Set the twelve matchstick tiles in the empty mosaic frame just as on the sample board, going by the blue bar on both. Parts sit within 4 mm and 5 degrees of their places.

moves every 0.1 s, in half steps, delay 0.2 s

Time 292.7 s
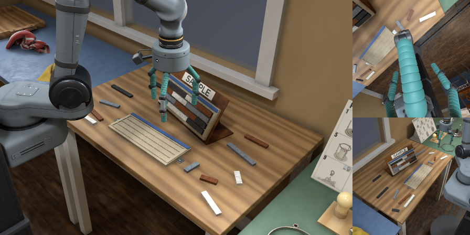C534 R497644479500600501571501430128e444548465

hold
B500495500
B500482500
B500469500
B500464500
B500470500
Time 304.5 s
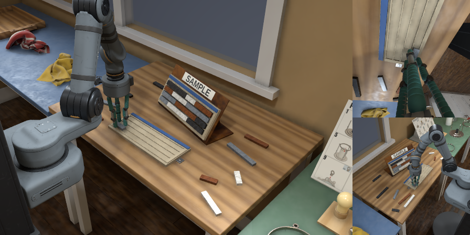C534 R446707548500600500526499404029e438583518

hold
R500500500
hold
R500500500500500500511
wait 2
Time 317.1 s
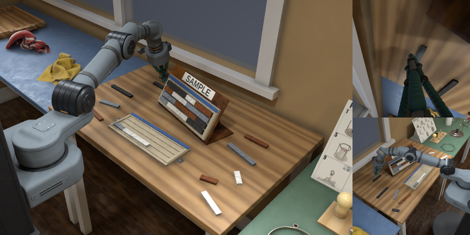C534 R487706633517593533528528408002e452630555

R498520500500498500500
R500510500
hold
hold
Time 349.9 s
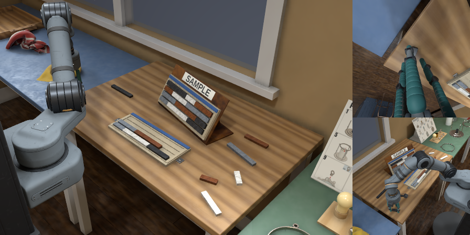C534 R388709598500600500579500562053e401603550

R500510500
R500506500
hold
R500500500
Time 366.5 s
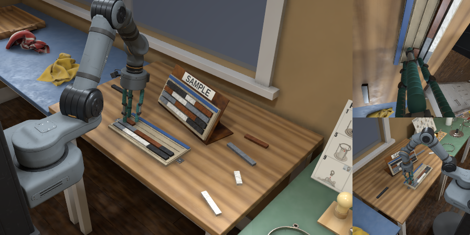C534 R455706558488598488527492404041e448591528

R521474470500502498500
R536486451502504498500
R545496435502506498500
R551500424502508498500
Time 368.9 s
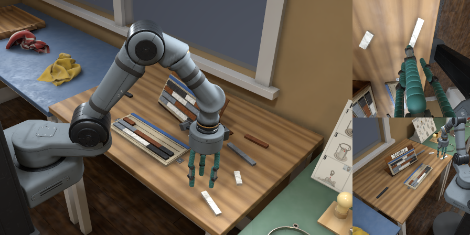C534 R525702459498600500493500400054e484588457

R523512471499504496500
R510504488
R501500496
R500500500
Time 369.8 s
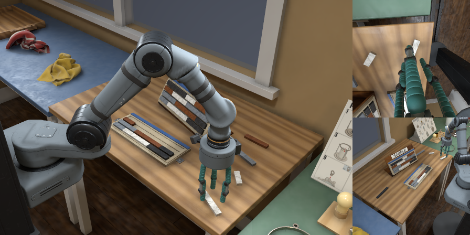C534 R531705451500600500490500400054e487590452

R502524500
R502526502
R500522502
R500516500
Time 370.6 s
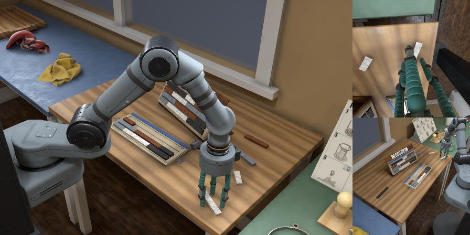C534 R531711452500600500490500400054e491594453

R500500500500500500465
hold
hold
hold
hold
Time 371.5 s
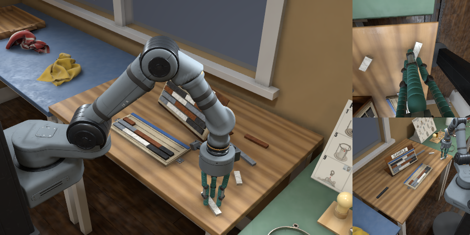C534 R531711451500600500490500400030e491594452

hold
R500484500
R498468502
R491458516500498502500
R479456532498496502500
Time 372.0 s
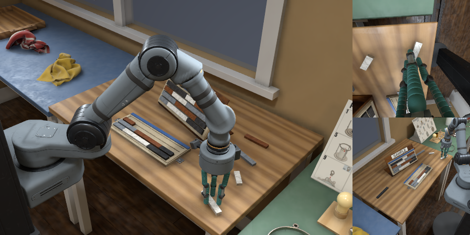C534 R531708452500600500490500401029e489592453

R467470551499494504500
R455488567499492504500
R449498578497490505500
R444500585497490505500
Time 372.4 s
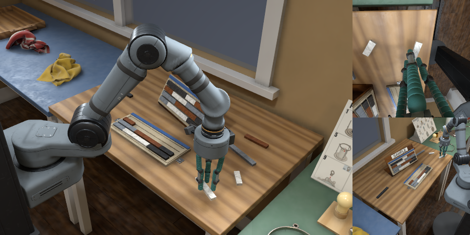C534 R525701460499600499494499400029e484587457

R441500590497490507500
R441500590499490506500
R443500588499490504500
R443500588499490504500
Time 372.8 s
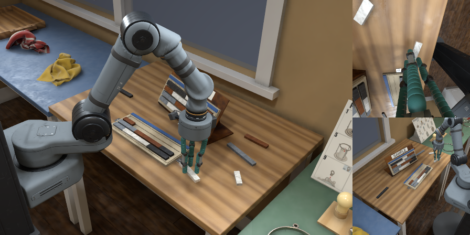C534 R512701479495600497501497400029e478584470

R441500588497490507500e477498553
R441500588497490507500
R443500588499490504500
R443500588499490504500
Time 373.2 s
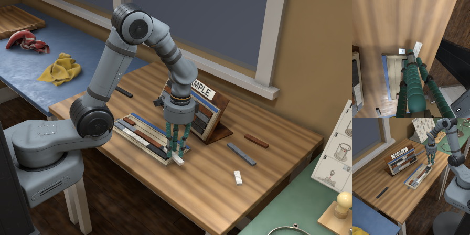C534 R498701501492599493510494401029e470583486

R443498590499490504500
R443500590499490504500
R443502588497490505500
R445504587499490504500
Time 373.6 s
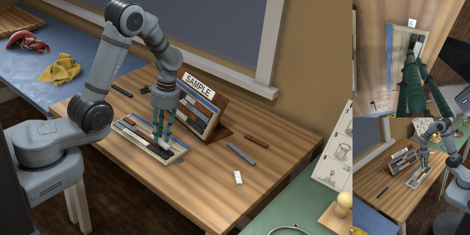C534 R485701521490599491518493402029e464584500

R449510578499490504500
R455516567498492502500
R468516548500494502500
R479510532
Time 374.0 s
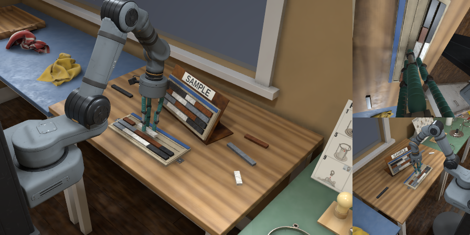C534 R473703539488598487526491404029e459588514

R493504516
R499500504500500500500
R500500500
hold
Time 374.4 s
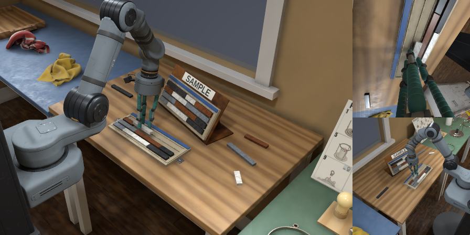C534 R470705543487598487527491404029e458589518

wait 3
R498504502
R497508505
R497510505
R496510503
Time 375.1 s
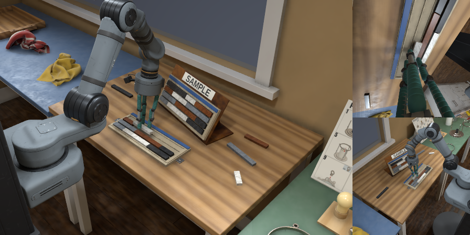C534 R470705543487598487527491404029e458590518

R498506502
R500504502
hold
hold
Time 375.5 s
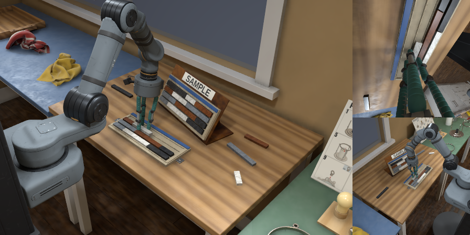C534 R469707544487598487527491404029e458590520

hold
R500500500502500500510
hold
hold
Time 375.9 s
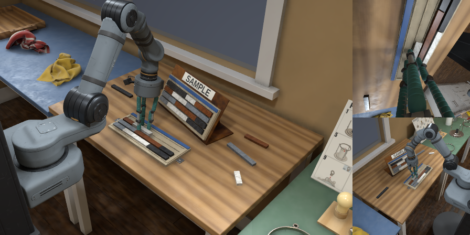C534 R469708544488598488527492404030e458591519

hold
hold
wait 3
R500484500500500500506
R501470496500500500515
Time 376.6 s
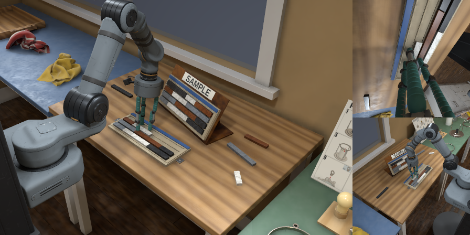C534 R469708544488599488527492404039e458590519

R509468482
R518476466500502498500
R533488447502504498500
R544496431502504498500
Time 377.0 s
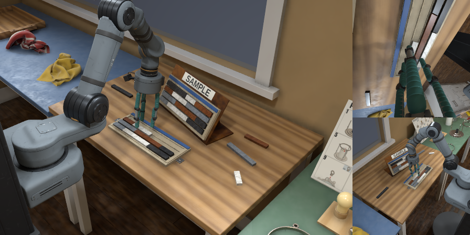C534 R471701540488599488526492404054e457587514

R555500421502506498500
R564500417503506495500
R571500420503506495500
R576500425503506495500
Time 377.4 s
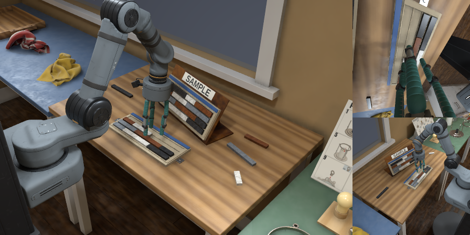C534 R484701524491599491522494403054e463584501

R586500436503506495500
R591500443501506496500
R597500452501506496500
R601502461503504493500
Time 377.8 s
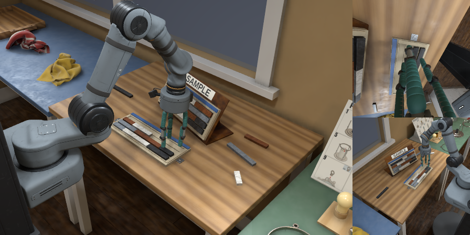C534 R502701509493600494518496402054e472585490

R605502473503506493500
R607500485503506493500
R609500496503506493500
R611500504503506493500
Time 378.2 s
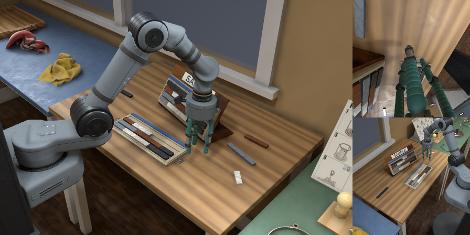C534 R523701503496600497514497401054e482590486

R610502513503506493500
R607506521503506493500
R598512525503504491500
R584518525503504491500
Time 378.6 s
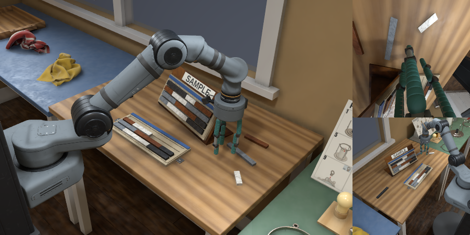C534 R549701505499600499509499400054e498607486

R559516522
R538512518501502496500
R521506513
hold
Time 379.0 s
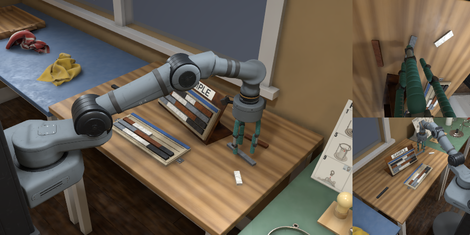C534 R563705509502600501506500400054e506624489

hold
hold
hold
hold
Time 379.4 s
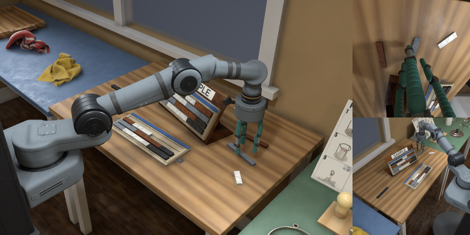C534 R564705509503600501506500400054e506625490

hold
R501510504
R501522506
R499526504
R498524502
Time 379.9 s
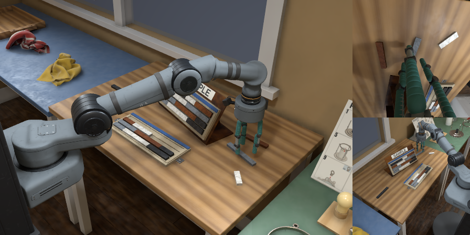C534 R564707510503600501506501400054e506627490

R500516500502500498500
R500510500
R502504500
hold
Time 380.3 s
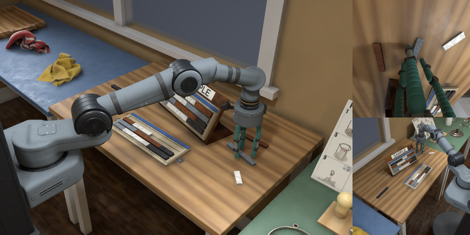C534 R564711510503600501506501400054e506626490

hold
R500500500500500500465
hold
hold
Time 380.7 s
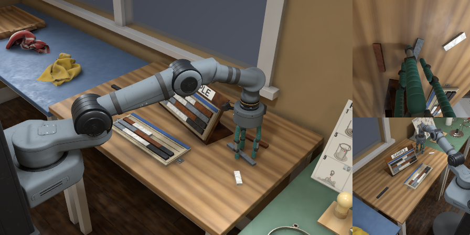C534 R564711510504600501506501400054e506626490

hold
hold
hold
hold
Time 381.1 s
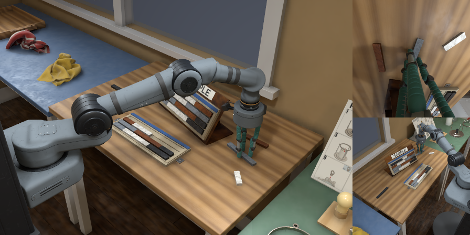C534 R564711510504600501506501400030e506627490

hold
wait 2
R500484500
R498468498
R484456491498498502500
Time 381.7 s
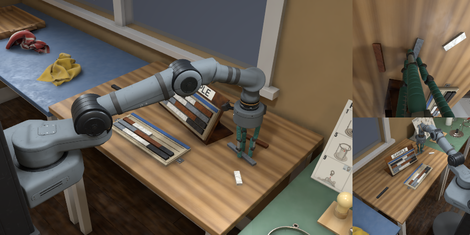C534 R564711510503600501506501400029e506626490

R468454481498496502500
R451468474499496504500
R431486468497494507500
R417496468495494507500
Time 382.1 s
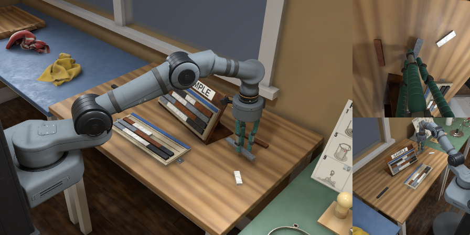C534 R559702508503600501508500400029e502613487

R406498474495494507500
R401498481495492507500e453444486
R401500490496492509500
R400500500496492509500
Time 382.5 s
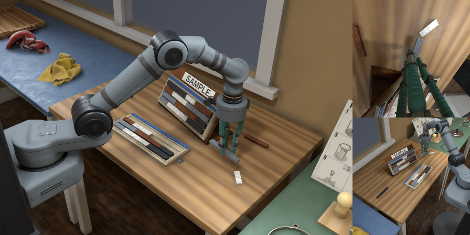C534 R541701501500600498513498401029e491598484

R401500514496492509500
R403500528493494507500
R409500537493494507500
R415502548496492509500
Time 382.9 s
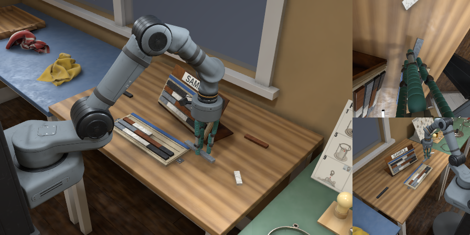C534 R519701502496600495519496402029e480589486

R420504553496492509500
R432510553495494507500
R446516550497494505500
R462516537
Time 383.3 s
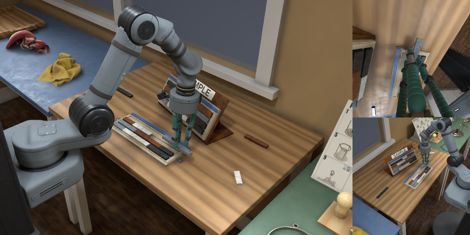C534 R503701511492599491524493403029e474587493

R476512525498498502500
R488504512
hold
hold
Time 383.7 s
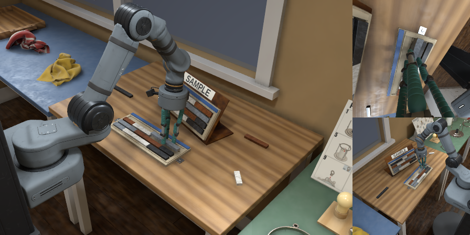C534 R493705520490599488527491404029e471589502

hold
hold
hold
R500500500
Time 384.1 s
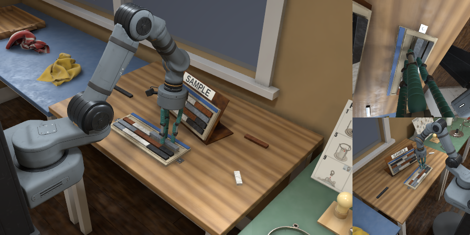C534 R493705520490599488527491404029e471589501

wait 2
R500500502
R499502504502498500500
R499504504
R500508502
R500510500
R500508500
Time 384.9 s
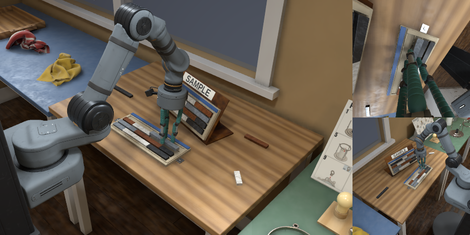C534 R493705521490599489528492404029e471589502

R500506502
hold
hold
hold
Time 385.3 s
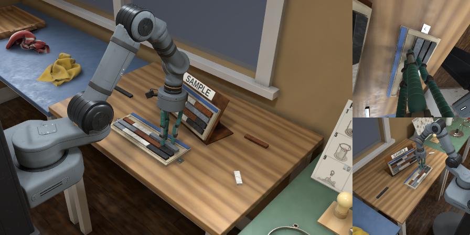C534 R493707521490599489528492404029e472590503

R500500500500500500510
hold
hold
hold
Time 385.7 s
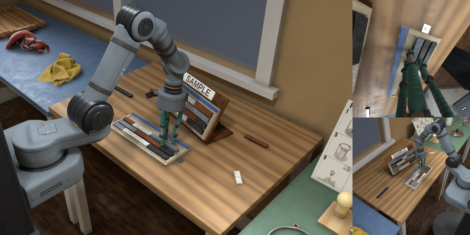C534 R493707521490599489528492404034e472590503

hold
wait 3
R500486500500500500505
R498470502500500500514
R493468516
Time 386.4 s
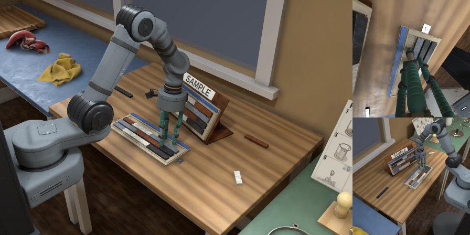C534 R493707521490599489528492404040e472590503

R483478531500500498500
R472490550502500498500
R465496565
R459500579502500498500
